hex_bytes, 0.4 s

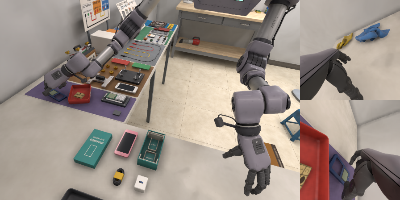R -455 558 673, -50 82 29, -60 -8 -80, 33, tips 15 14 110, 24 79 112, 5 44 74, -11 40 66, -27 37 60. L 314 488 243, -1 100 -1, -29 1 96, 96, tips 15 12 123, 26 -105 124, 5 -106 125, -16 -106 122, -40 -102 103. Base. Camera 585, 5 65 76, 100 -8 0

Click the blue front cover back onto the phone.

87E7F489F7E3801816A97800800800800800800800800800800800800800800800800800800800800800000800800800800800800800800800800800800800800800800800800
